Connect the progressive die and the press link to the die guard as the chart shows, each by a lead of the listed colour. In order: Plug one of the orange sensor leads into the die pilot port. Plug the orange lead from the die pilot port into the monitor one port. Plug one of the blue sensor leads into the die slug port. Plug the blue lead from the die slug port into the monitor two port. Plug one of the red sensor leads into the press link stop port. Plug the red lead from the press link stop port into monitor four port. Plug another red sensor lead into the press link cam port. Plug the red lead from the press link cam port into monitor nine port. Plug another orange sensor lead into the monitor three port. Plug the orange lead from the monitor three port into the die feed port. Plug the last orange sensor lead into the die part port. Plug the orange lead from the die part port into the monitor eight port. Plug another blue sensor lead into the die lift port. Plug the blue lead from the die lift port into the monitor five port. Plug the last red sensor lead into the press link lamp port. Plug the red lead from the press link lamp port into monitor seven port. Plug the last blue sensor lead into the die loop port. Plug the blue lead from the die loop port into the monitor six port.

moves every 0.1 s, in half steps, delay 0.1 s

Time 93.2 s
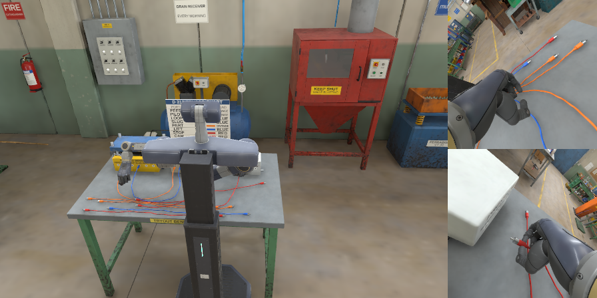C531 R517795663501600503599500484001t518536605i518558607m506545563r490543556l478542551e459744592 L331787644498600500512500599009t517470606i517435608m506457574r490460566l479461559e413732657

R508508543e513498541
R504506530
R503502522
R505500520
R504500516
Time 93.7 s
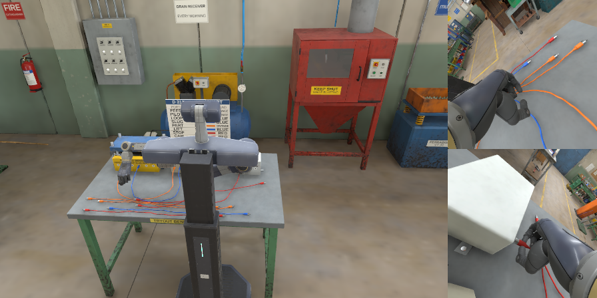C531 R518796672501600504599500485001t518536605i518558607m506545563r490543556l478542551e461744599 L331787644498600500512500599009t517470606i517435608m506457574r490460566l479461559e413732657

R504500514
R502498512
R502496514t503516491i504483489
R500498516
R501498520
